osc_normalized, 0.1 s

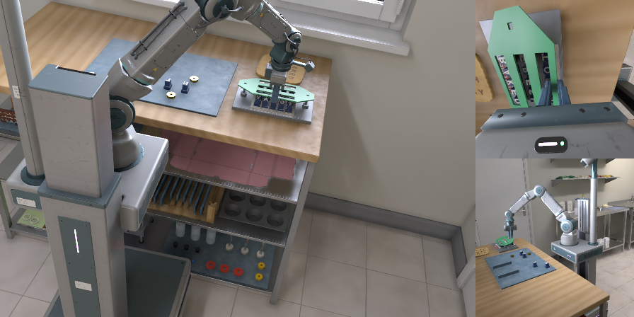R 439 -410 76, 9 0 -100, -100 0 -9, 12. Base. Camera -948 -418 971, 76 5 -65, 17 -98 11

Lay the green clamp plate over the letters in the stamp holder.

[0.000, -0.003, -0.008, 0.000, 0.000, 0.000, 1.00, 0.000, 0.000, 0.000]
